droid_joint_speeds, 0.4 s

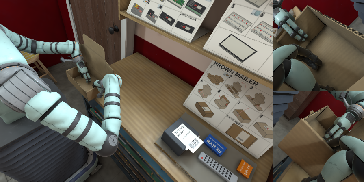R joints 25 47 -33 119 102 -78 -19, 345 -110 879, -1 15 -99, 1 99 15, 50, tips 13 9 105, 18 71 105, 4 71 105. L joints 34 38 -43 116 90 -83 -4, 352 53 866, 0 -2 -100, -2 100 -2, 47, tips 13 -10 105, 18 -69 105, 3 -70 105. Torso joints 278. Base. Camera 46 -661 1536, 52 45 -72, 71 -70 7

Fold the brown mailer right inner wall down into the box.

[-0.04, 0.00, 0.02, -0.01, 0.00, 0.04, -0.05, 0.41, 0.000, 0.000, 0.000, 0.000, -0.003, 0.000, 0.000, 0.000, 0.000, 0.00, 0.00, 0.00, 0.00, 0.00, 0.00, 0.00, 0.40, -0.003, 0.001, -0.002, 0.000, 0.000, 0.000, 0.000, 0.000, 0.000, 0.000, 0.000, 0.000, 0.000]
